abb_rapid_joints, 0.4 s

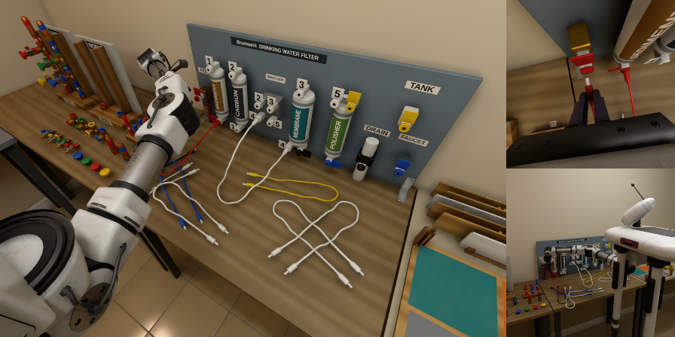R joints -12 99 -102 52 80 -75 67, 876 412 158, 45 -1 -89, 0 -100 1, 12. Torso joints 663. Base. Camera 294 -296 684, 57 39 -72, 54 -84 -4
MoveAbsJ [-12.1,99.0,-101.8,52.3,79.8,-75.2,66.6], vmax, fine, tool0;
g_MoveTo 11.8;
Set_torso [663.0];
Set_base [0.0,0.0,0.0];

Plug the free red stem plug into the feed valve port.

MoveAbsJ [-13.1,98.1,-101.3,48.2,80.1,-74.9,63.1], vmax, fine, tool0;
g_MoveTo 0.0;
